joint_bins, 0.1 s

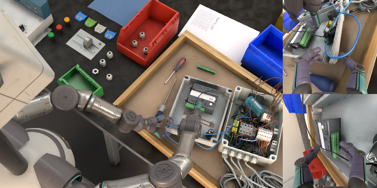R joints 104 48 51 72 97 18 11, 526 -279 106, 74 17 -65, -62 -20 -76, 38, tips 0 -25 96, 8 24 97, -8 24 97. L joints 87 -22 63 54 37 24 -41, 415 -226 80, 58 -64 -50, -81 -40 -43, 36, tips 0 24 96, 8 -23 97, -8 -23 97. Torso joints 288. Camera -65 -439 1334, 37 26 -89, 59 -81 1

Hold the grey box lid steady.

120 124 134 119 135 128 118 117 128 128 128 128 128 128 128 128 128 128 128 128 128 128 128 128 109 128 128 128 128 128 128 128 128 128 128
